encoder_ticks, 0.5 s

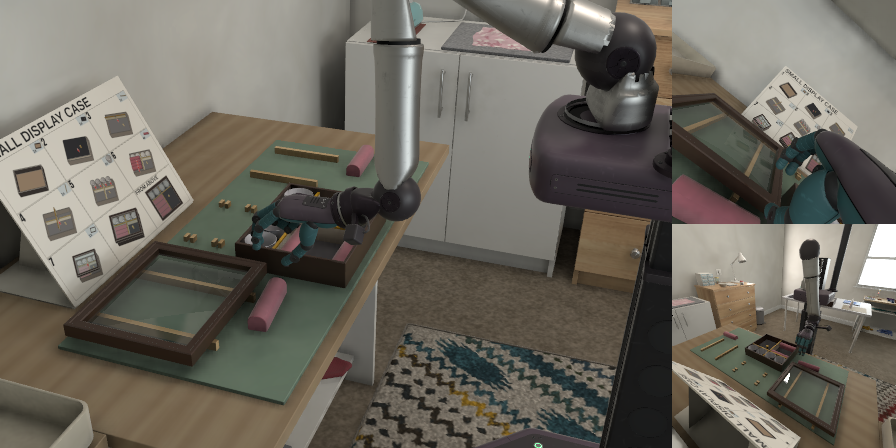R joints -15 69 15 112 21 -72 -14, 546 195 902, 51 4 -86, 86 8 51, 40, tips 15 19 125, 23 74 125, 6 75 125, -10 40 66, -21 39 59. Torso joints 819. Base. Camera 55 1248 1599, 30 -82 -49, -94 -34 0
1873,2836,2214,3320,2281,1226,1888,40,15,19,125,23,74,125,6,75,125,-10,40,66,-21,39,59,819,0,0,2048

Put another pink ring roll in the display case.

1831,2870,2236,3265,2314,1263,1859,41,15,18,124,23,75,125,6,75,125,-10,41,66,-21,39,59,819,0,0,2048
